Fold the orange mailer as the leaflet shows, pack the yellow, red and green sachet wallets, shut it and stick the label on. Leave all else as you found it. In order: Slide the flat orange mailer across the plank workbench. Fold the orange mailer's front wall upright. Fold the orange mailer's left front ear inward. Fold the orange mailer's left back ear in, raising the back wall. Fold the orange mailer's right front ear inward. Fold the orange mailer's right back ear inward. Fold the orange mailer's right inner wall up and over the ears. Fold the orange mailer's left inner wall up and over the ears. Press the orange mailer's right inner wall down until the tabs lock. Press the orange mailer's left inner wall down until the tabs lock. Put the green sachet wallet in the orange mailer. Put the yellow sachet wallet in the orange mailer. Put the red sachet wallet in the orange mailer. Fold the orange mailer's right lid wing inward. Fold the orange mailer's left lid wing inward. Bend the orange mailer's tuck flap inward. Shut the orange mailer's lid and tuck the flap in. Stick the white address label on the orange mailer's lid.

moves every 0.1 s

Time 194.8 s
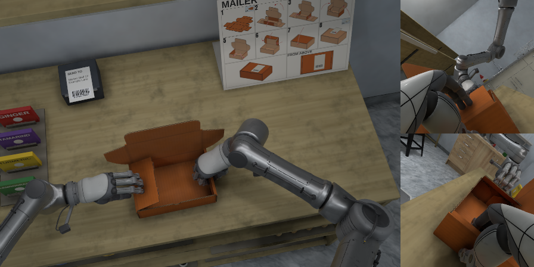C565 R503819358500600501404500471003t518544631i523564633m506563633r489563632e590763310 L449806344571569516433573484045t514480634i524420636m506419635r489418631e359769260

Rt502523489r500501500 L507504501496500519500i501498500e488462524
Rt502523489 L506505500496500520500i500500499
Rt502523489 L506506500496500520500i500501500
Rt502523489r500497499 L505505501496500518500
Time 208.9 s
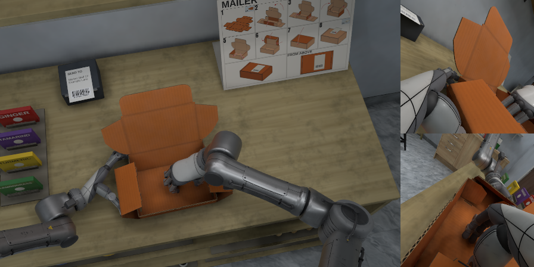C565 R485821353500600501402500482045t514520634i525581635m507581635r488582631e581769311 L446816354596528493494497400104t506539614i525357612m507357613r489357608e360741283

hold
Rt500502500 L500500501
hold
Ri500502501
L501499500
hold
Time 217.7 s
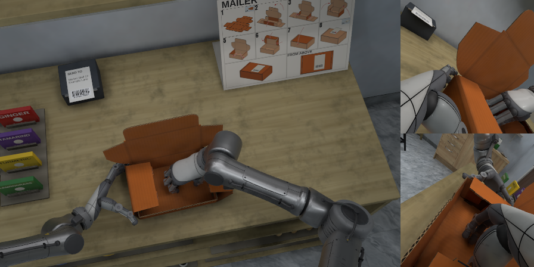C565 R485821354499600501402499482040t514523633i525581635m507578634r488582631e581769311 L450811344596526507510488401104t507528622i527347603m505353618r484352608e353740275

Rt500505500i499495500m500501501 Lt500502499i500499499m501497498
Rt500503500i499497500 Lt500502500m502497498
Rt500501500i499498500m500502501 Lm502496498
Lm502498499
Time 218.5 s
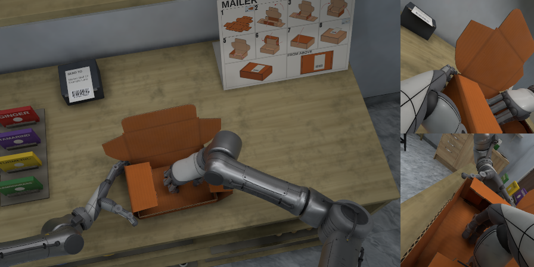C565 R484821354499600501402499482040t514523633i525581635m507579635r488582631e581769311 L450811344596526507510488401104t507530622i527346602m506347615r484352608e352740275

Rt500498501
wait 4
L502500500
hold
hold
Lt500502499m501500501
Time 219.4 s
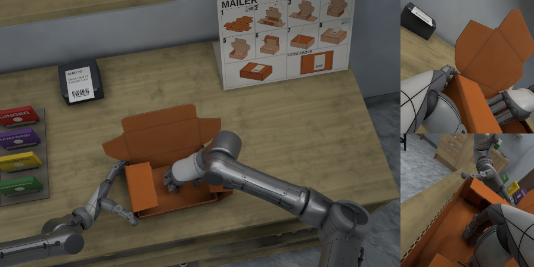C565 R484821354499600501402500482040t514523633i525581635m507579635r488582631e581769311 L450811344596526507510488401104t507530622i527346602m505347616r484352608e353740275

Ri499500500 Lt500495504m502501502
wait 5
Lm500502502
hold
hold
L502500499i500499500m500503504r500499500
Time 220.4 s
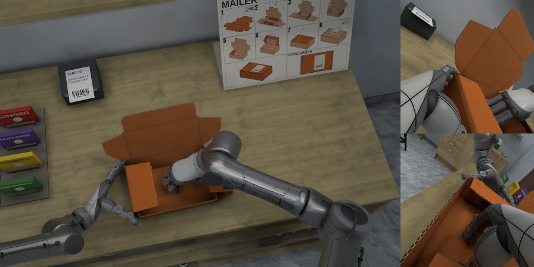C565 R484821354499600501402500482040t514523633i525581635m507580635r488582631e580769311 L450811344596526507510488401104t507526625i527346602m505346617r484352608e353740275

L502500498
L502500497m500503504r500498500
L502500497500501500500r499498499
L502500497r499498499
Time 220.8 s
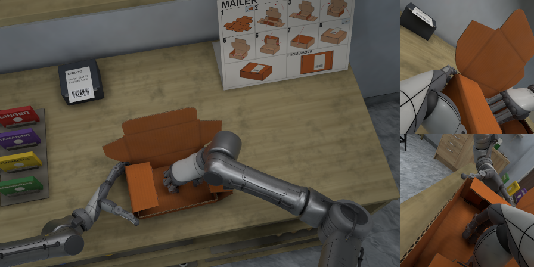C565 R484821354499600501402500482040t514523633i525581635m507579635r488582631e580769311 L450811343596526507510488401104t507525626i528345602m505345618r484350607e352740275

L502500497t500498501m499503503r500497498
L502500497
hold
hold
L501500499
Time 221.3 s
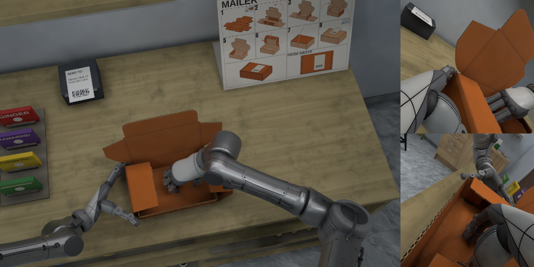C565 R484821354500600501402500482040t514523633i525581635m507579635r488582631e580769311 L450811343596526507510488401104t507524626i528345602m505344617r484347605e352740275

hold
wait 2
L502500499500502500500
hold
L503500499499503500500m501503503r499498498
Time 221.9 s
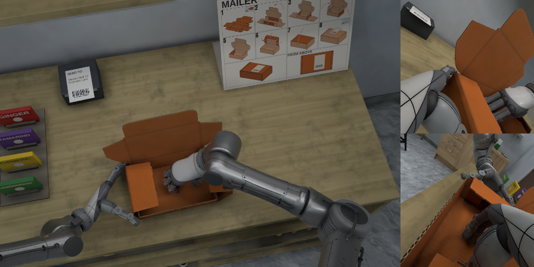C565 R484821354500600501402500482040t514523634i525581635m507579635r488582631e581769311 L450811343596526505508489401104t507524627i527345602m504344617r484347605e352740274

L504500499499503500500m502503503
L504500499500503500500m503503503r500498498
L504500500500503500500i501500499m504503503r500498499
L504500500500503500500
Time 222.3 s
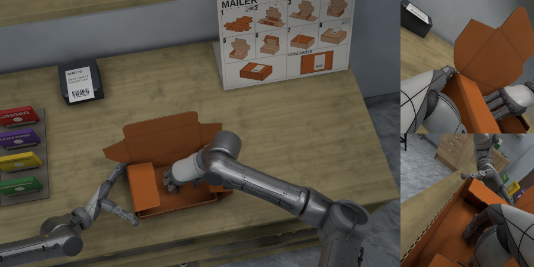C565 R484821354500600501402500482040t514523634i525581635m507579635r488582631e580769311 L451811343597526502505488401104t507524627i528345601m506342616r483344603e352741274

L504500499500503500500m502503503
Lm501503503
Li500500501m499503504
Lm497503503
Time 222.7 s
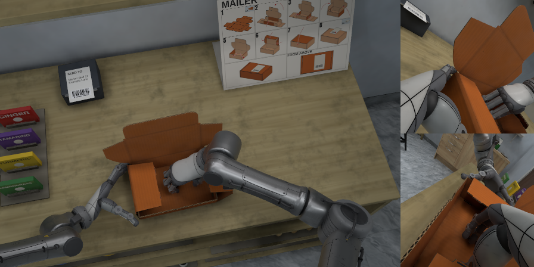C565 R484821354500600501402500482040t514523634i525581635m507579635r488582631e581769311 L451811343597526501504488401104t507524627i528345600m507341615r483343603e352742274

Lm496503504
Lm496505505
Li499502501
Li499502502m499508507
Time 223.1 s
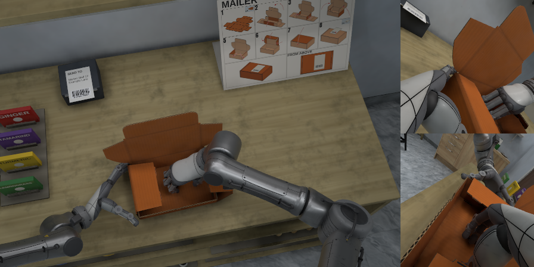C565 R484821354500600501402500482040t514523634i525581635m507579635r488582631e580769311 L451811343597526501504489401104t507524627i528344601m504340615r483343603e352742274

Li500502502
hold
Li501500500
Li502499499m500506505
Li502498499
Lt501494504i502502504
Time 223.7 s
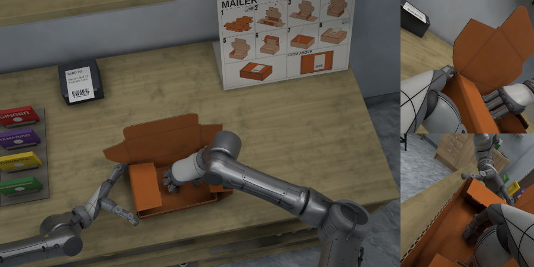C565 R484821354500600501402500482040t514523634i525581635m507579635r488582631e580769311 L451811343597526501504489401104t507523627i529344601m504342617r483343603e352742274

Lt500496503i500502504
Lt501495503
Lt501492503i498502503
Lt501491503
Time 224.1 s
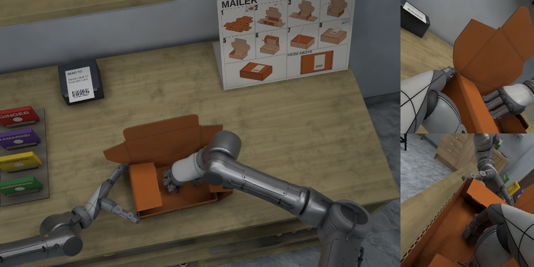C565 R484821354500600501402500482040t514523634i525581635m507579635r488582631e581769311 L451811343597526501504489401104t508515631i529345604m504343617r483343603e352742274

Lt501495501i498502503
Lt500501499
Li499502503
Lt500502500i500502503
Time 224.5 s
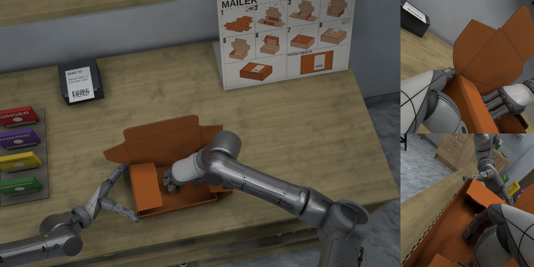C565 R484821354500600501402500482040t514523634i525581635m507579635r488582631e581769311 L451811343597526501504489401104t508515631i528345604m504343618r483343603e352742274

Li501502503
hold
Li501502503
hold
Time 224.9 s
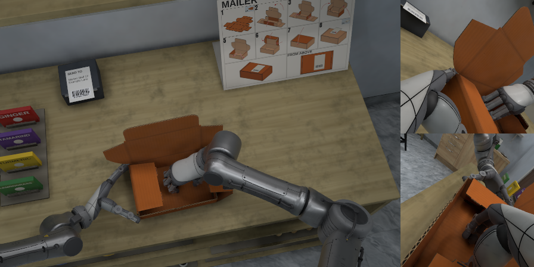C565 R484821354500600501402500482040t514523634i525581635m507579635r488582631e581769311 L451811343597526501504489401104t508516631i529344603m504343618r483343603e352742274

hold
L504500498499502500500t500497501i501500500
Lt501494502i499504505e502499503
Li499506507
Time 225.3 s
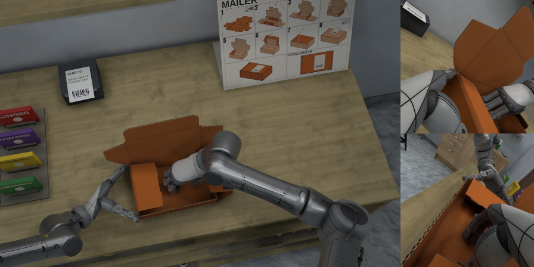C565 R484821354500600501402500482040t514523634i525581635m507579635r488582631e581769311 L451811343597526500503489401104t508514632i529343603m504343618r483343603e352741274

Lt500501499
Lm500505504
Lm500506505
Lt500501500i500504505
Lm499506505
hold
Lm499505504
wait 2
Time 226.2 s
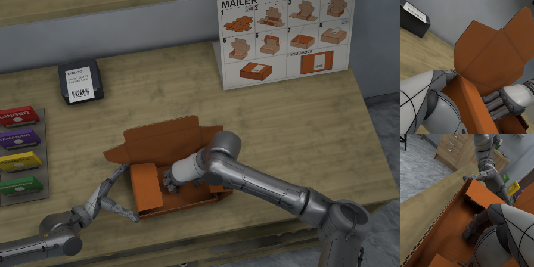C565 R484821353500600501402500482040t514523634i525580635m507579635r488582631e581769311 L450811343597526501504489401104t508516631i529345605m503346620r483343603e352741274

L504501499
L504501500
L504501501
L504500502i500503504m500504504
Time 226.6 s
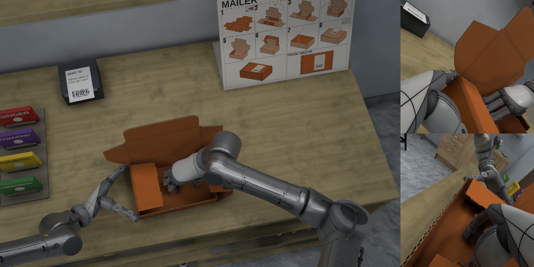C565 R484821353500600501402500482040t514523634i525581635m507579635r488582631e580769311 L450811344597526500503489401104t508516631i529347607m503348622r483343603e352741274

L503500502m500504503
L503500502m500503502
Li501501502
hold
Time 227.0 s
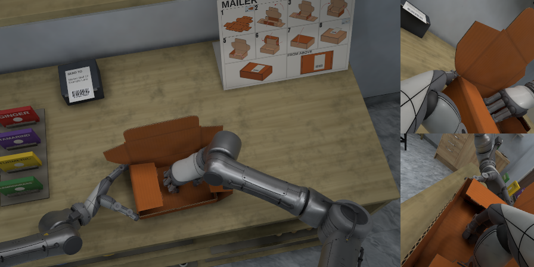C565 R484821353500600501402500482040t514523634i525581635m507579635r488582631e580769311 L450811345597526500503488401104t508517630i529348609m503350624r483343603e352742274

Li501502502
L503500500i501503503
Li499505505m502508505r499502503
Li499503503m503508505r501505506
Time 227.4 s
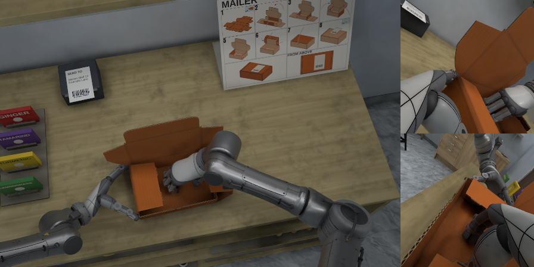C565 R484821353500600501402500482040t514523634i525581635m507579635r488582631e580769311 L450811345597526500503488401104t508517630i529350610m503351624r483344604e353742274

Lr501506506
Lt501498501m501504503r502506506
Li500502502r501505505
Lr501504505
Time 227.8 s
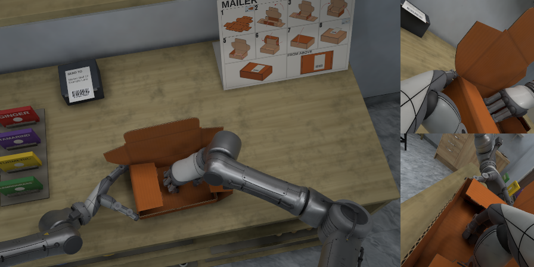C565 R484821353500600501402500482040t514523634i525581635m507579635r488582631e580769311 L450811345597526500503488401104t508517630i529351611m504353625r484351612e353742274

Lr500505505
Lm500504502r500506505
hold
hold
R503496500 Lr501506505
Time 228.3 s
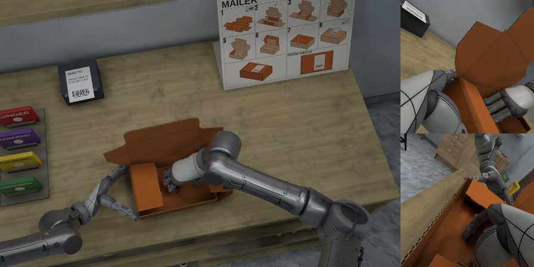C565 R484821353500600501402500482040t514523634i525581635m507579635r488582631e580769311 L450811345597526500503488401104t508518630i529351611m504354626r484356617e353742274

R503483500
R499471497499505501500m500501500
R497468492499512500500t500499500m500501500 Lt500500501
R495472490499517500500
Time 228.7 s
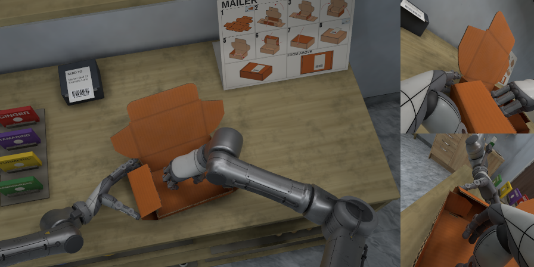C565 R484812353500600500401500490043t514521634i524581635m507581635r488582631e583766312 L451812345597526499502488401104t508515631i529352613m504357627r485362621e353742274

R494477490498518500500
R493480490498519500500
R493482490499519500500
R492485489499519500500
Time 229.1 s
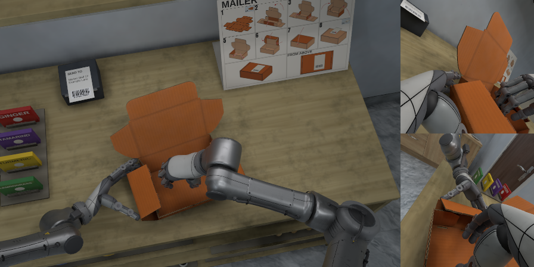C565 R481803349500600498402500517044t514521634i524581635m507581635r488582631e584769310 L451811345597526499502488401104t508516631i529352613m504357627r485362622e353742274

R492489487499518500500
R491494487499518501500
R490497487500519501500
R490499487500519500500
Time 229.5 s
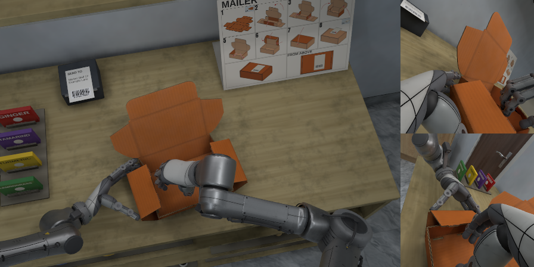C565 R478800344498600497410500544044t514521634i524581635m507581635r488582631e580775306 L451811345597526499502488401104t508516631i529352613m504357627r485362622e353742274

R489499487500519500500
R489499487500519500500
R489499486500518500500
R490499486500518500500
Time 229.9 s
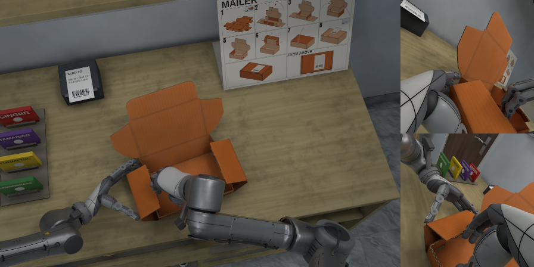C565 R474800339497600497423500564044t514521634i524581635m507581635r488582631e572784302 L451812345597526499502488401104t508516631i529352613m504357627r485362622e353742274

R491499487500517500500i501501501
R494500491500511500500
hold
R500501499500500499500i501500500 Lt500499500
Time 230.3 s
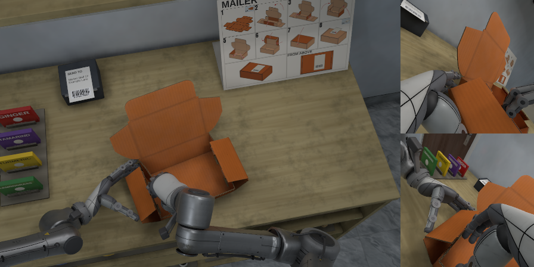C565 R470799335495600497438499579044t514521634i525582636m507581635r488582631e566788299 L451811345597526499502488401104t508518630i529352613m504357627r485362622e353742274

Lt500501500
hold
R502499499500499500500 L497498498t501490504i496527517m502533508r503524510
R507497502500496500500 L486497494t502486504i496531519m502536508r503528510
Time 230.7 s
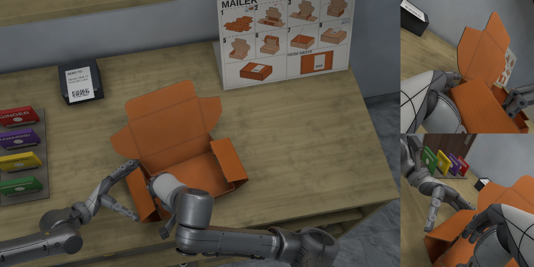C565 R470800336496600497438500578044t514521634i525581636m507581635r488582631e566788299 L451811345597526499502488401104t508519630i528353614m504358628r486363622e352742274

R513496504500494500500 L475496489t502484503i497528516m502532504r502526507
R517496505500494500500i499500500 L470496487t502488501i499516508m501503500r501515501
R519497505 L474496489i500512504r500510500e489489488
R520498504501502499500 L484497497499501501500t498513497i500511502m500493500r500509500
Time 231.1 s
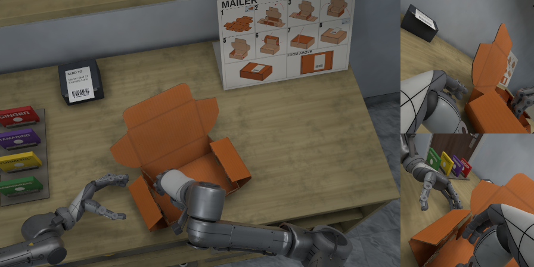C565 R476798337496600497432500573044t514521634i525581636m507581635r488582631e573785299 L440810341597526499502488401094t510500634i525387635m507391635r489396631e346738267

R521500503501506498500 L494498504499501503500t498511499i500510500r500505500
R521501502501508498500 L498500506499501504500t499505500i500509500r500505500
R520502502501509498500 L499499506499501504500t501494501i500504500
R519504501502509498500 L499499505499502504500t502490501i500504500
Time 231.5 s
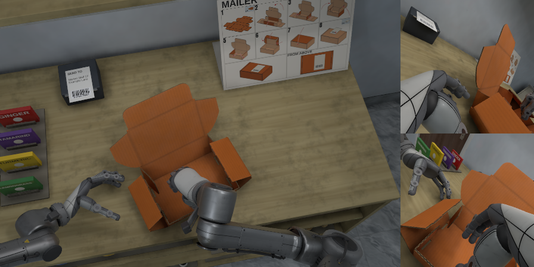C565 R485799339499600499440500580044t514521634i525581636m507581635r488582631e578785296 L437810343595531497501486401097t509507634i525402636m507387635r488404631e346735268

R517508501502508499500 L498499505499502504500t502490500i500504500
R513513501501506499500 L498499506500501504500t502490500
R509517501 L499498506499501503500t500494501i500504500m500504501r500497500
R505519500500502499500 L498499506499502503500t500501500i500499500m499500500r500501500
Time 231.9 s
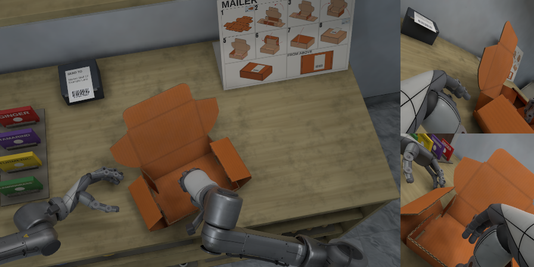C565 R491804340500600500447500585044t514521634i525581636m507581635r488582631e581787291 L435810345593535494500485401082t511495634i524406636m507388635r488404631e347733271

R503519500 L498499506499502504500t500500499i500499500m500503500r500501500
R503524500 L498499506499501504500t500500499m500505500
R503529502 L499500507499501504500t500497500m500509500
R502528504t502514500e506506488 L499501509499502504500m500510500
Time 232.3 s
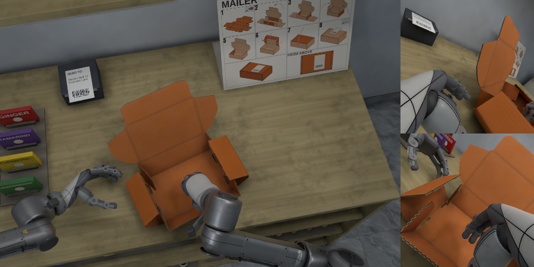C565 R492812340501600499448502586049t513516634i525581636m507581635r488582631e582789288 L434810348591540492498483401079t511495634i524405636m506394635r488405631e349730274

R501517502e504503492 L498499507499502504500m500511500
R501512499t501505500e502503493 L498497505499501504500t500491500i500505500m500501500
R500510498e500503494 L498497504499501504500t500501500i500499500m500501500
R499510500501501501500e500503496 L498499505499502504500t500501500i500499500m500502500
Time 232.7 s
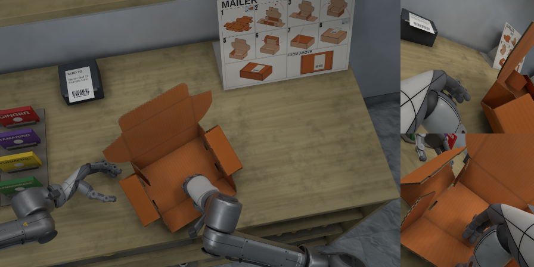C565 R492818341501600500448501586043t514522634i525581636m507581635r488582631e583790285 L433810351589545489497481402069t512489634i524407636m506400635r488405631e350727277

R500509501e499502497 L498499506500502504500m500505500
R500508500 L499499506499501504500
R500506500t500501500 L499499506499501504500
R500506499 L498499505499502504500
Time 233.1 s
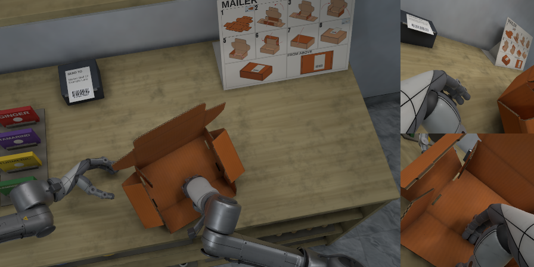C565 R491821341500600500449500586042t514522634i524580635m507581635r488582631e583791283 L432811354586550486496480402071t512492634i525405636m506405635r488405631e353723281

R501506499t500500499 L498499505
R501506500 L500500503500501502500
Rt500499500 L501500501500500501500
Ri501503500
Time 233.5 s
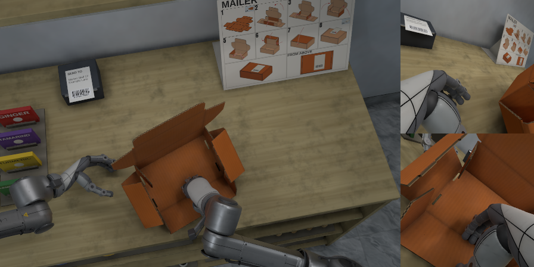C565 R491822341499600501449498586042t514521634i524579635m507580635r488582631e583791283 L431811355584552485495479402071t512492634i525405636m506405635r488405631e355720283

Rm500503501
Ri501505500
Ri501505501
Rt500499500
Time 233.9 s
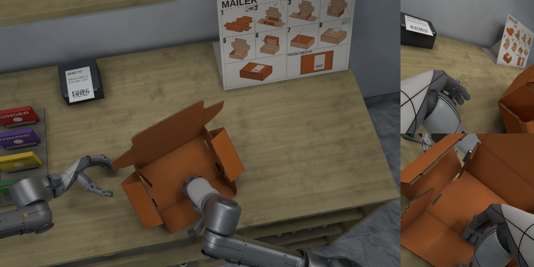C565 R491822341499600502449498586042t514521634i525579635m507580634r488582631e583791283 L431811355584552485495479402071t512492634i525405636m506405635r488405631e354721283

R501500500i501506501m499504501
R500495500i501506501m499504502
R499490501i501506501
R499486502m500500501
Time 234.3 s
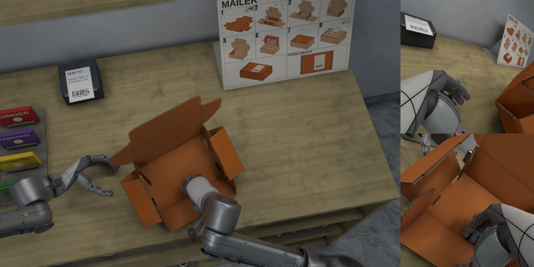C565 R491820342500600501449499586047t514520634i525584636m506584636r488582631e582791284 L431811355584552485495479402071t512492634i525405636m506405635r488405631e354721283

R499485502i500498500m501498499
R498485503i499496500
R497484504
R496484505t500499501
